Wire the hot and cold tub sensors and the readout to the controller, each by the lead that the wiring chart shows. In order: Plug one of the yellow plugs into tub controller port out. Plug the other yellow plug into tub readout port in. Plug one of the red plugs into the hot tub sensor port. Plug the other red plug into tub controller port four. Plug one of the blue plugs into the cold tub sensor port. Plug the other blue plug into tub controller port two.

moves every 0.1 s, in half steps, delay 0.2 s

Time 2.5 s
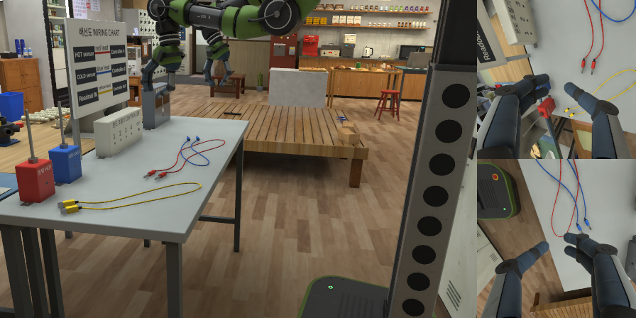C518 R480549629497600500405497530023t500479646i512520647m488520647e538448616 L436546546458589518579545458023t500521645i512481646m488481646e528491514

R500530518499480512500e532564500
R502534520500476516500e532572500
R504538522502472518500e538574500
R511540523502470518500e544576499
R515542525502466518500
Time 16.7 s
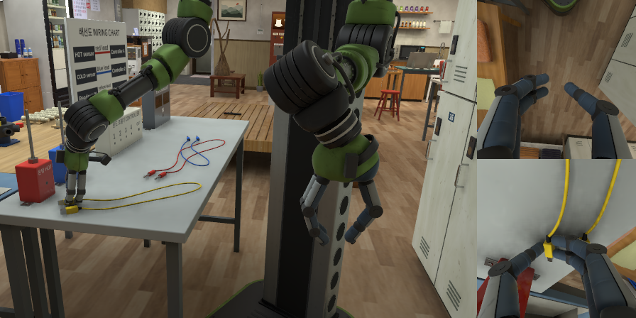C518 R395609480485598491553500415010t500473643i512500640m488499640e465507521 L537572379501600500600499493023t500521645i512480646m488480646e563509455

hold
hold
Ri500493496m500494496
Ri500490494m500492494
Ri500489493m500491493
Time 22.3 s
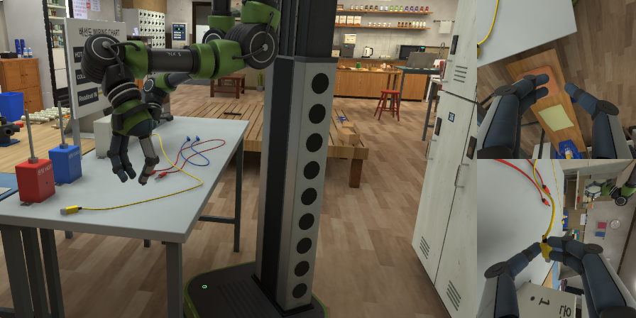C518 R417590590497527404505404473008t500470643i512495638m488495637e483512606 L444573439500600501584500446024t500521645i512480646m488480646e503509494

B505461437
B504468448
B503477462
B502487478
hold
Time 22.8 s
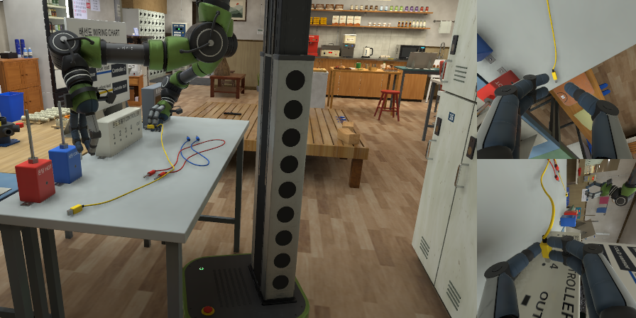C518 R416590635475526407499404474008t500470643i512495638m488495637e484512632 L407572482501600499569499427024t500521645i512480646m488480646e477509519

hold
hold
hold
hold
hold
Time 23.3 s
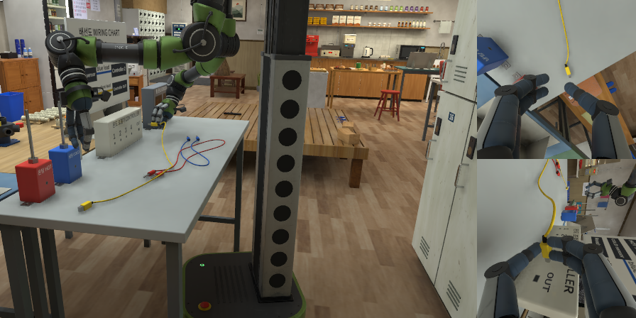C518 R417590641472526408498404473008t500470643i512495638m488495637e485512637 L402573488501600500566499425024t500521645i512480646m488480646e473509523

R489512511498500499500
R477522514
R466530519496500498500
R465530518
R468526519498500499500
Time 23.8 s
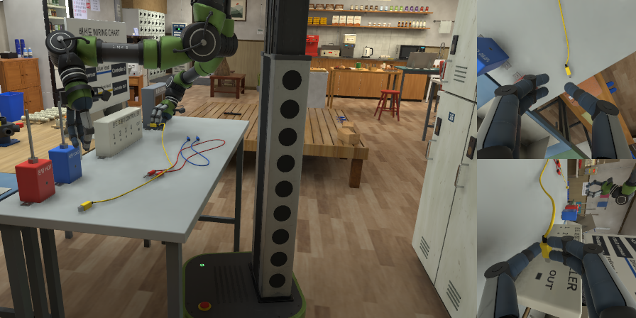C518 R415592642472526408498403474008t500470643i512495638m488495637e482512639 L402572488501600500566499425024t500521645i512480646m488480646e473509523

R476522516498500499500
R487512510
hold
R500500500
hold
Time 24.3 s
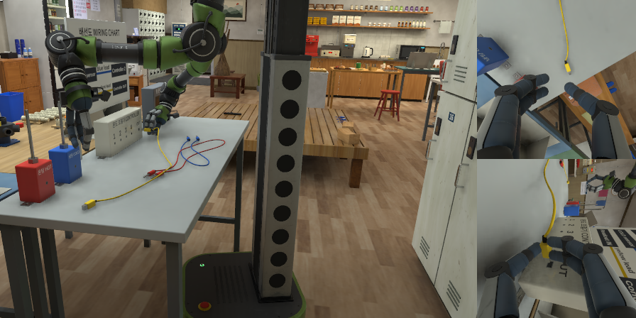C518 R408598646472523407497403476008t500470643i512495638m488495637e472511649 L402572488501600500566499425024t500521645i512480646m488480646e473509523

hold
hold
R498496504
R494492504
R490494503
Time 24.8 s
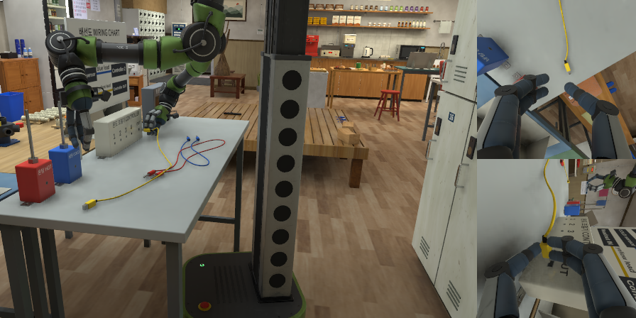C518 R408598646472524407497403476008t500470643i512495638m488495637e471511649 L402572488501600500566499425024t500521645i512480646m488480646e473509523

R490498498
R491502496
R490502494
R491502496
R490500498
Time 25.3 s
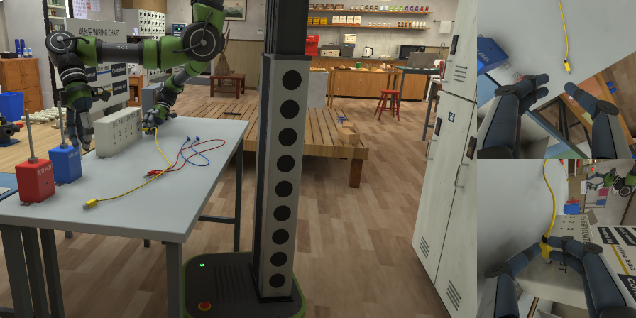C518 R406598646472524407497403476008t500470643i512495638m488495637e470511650 L402572488501600500566499425024t500521645i512480646m488480646e473509523

R491498501502502501500
R490498503
hold
R492498503
hold
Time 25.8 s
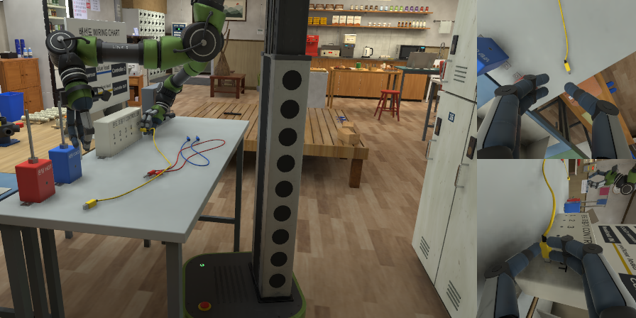C518 R404598646471524407496403476008t500470643i512495637m488495637e469511650 L402572488501600500566499425024t500521645i512480646m488480646e473509523

hold
hold
R495498502498504499500
R490496504495506496500
R485496505
R483496506499504497500
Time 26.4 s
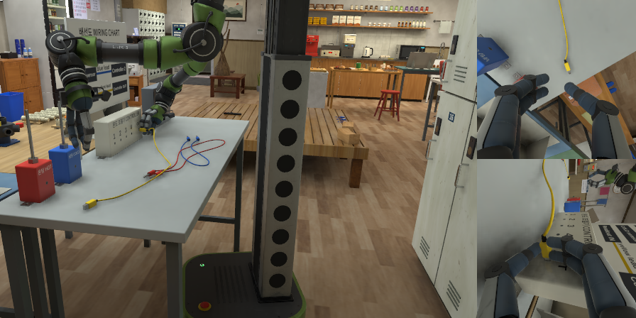C518 R404598646471524407496403476008t500470643i512494637m488495637e469510651 L402572488501600500566499425024t500521645i512480646m488480646e473509523

R478498506
R483498504
R483498504
R485498505
R497498503
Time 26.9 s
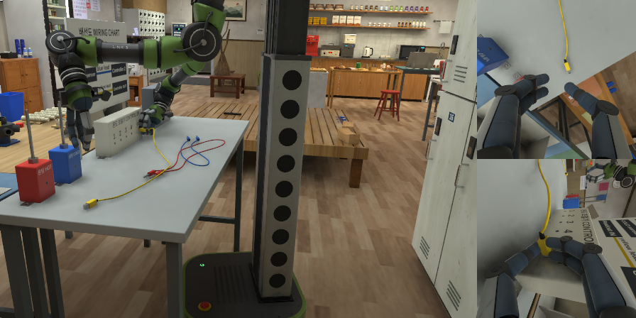C518 R402597646469523408493403478008t500469643i512493636m488494636e467510652 L402572488501600500566499425024t500521645i512480646m488480646e473509523

R508498501
R509498499
hold
hold
R506498500
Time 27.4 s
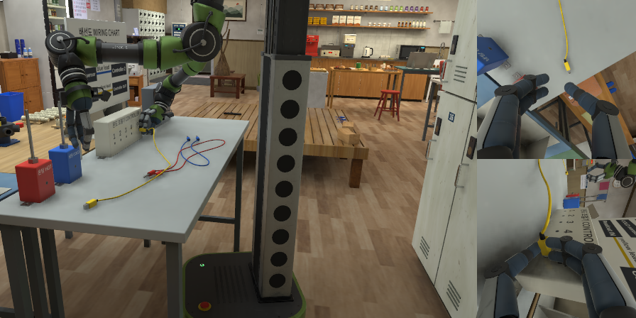C518 R402597646469524408493403477008t500469643i512493636m488494636e468510651 L402573488501600500566499425024t500521645i512480646m488480646e473509523

hold
Rt500496503i500508507m500508507
Rt500493504i500518509m500518509
Rt500493505i500519509m500519509
Rt500496502i500519507m500519507
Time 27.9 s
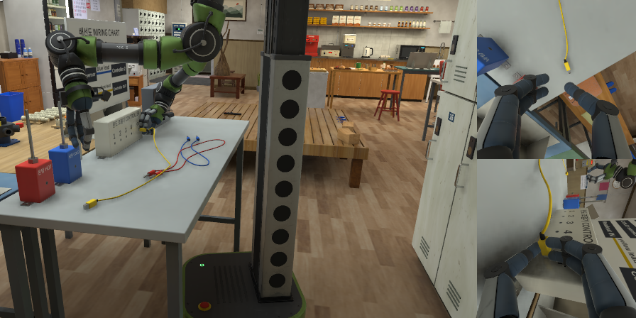C518 R402597646469524408493403477009t500468644i512494637m488495637e468510651 L402572488501600500566499425024t500521645i512480646m488480646e474509523

Rt500502499i500516503m500516503
Rt500504498i500509501m500509501
Rm500504500
Rt500502499
Rm500499500
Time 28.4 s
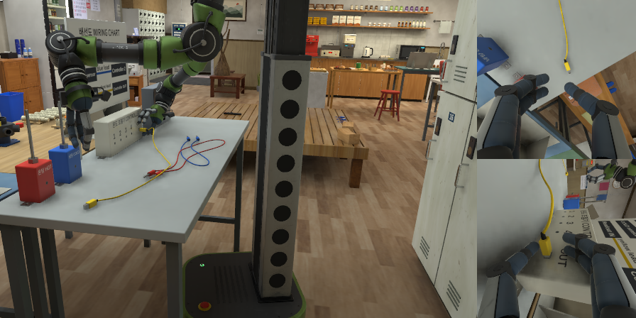C518 R403597646469524408493403477038t500464647i512519647m488519647e469510651 L402572488501600500566499425024t500521645i512480646m488480646e473509523

Ri500499500
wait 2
R501498507t500503500i500510500m500510500
R501494518i500510500
R507492531
R512486535t500502499m500505499
R523468529502500501500m500503499
